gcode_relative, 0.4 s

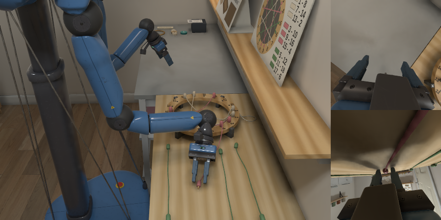R 411 -379 779, -26 -76 -60, 95 -32 0, 28. L 388 403 904, 42 20 -89, 37 -93 -3, 94. Base. Camera 215 -1175 1578, 9 84 -53, 99 -12 -2

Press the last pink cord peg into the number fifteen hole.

T1 G91 G1 X0.0 Y0.0 Z-0.6 A0.0 B0.0 C0.0 S0.0
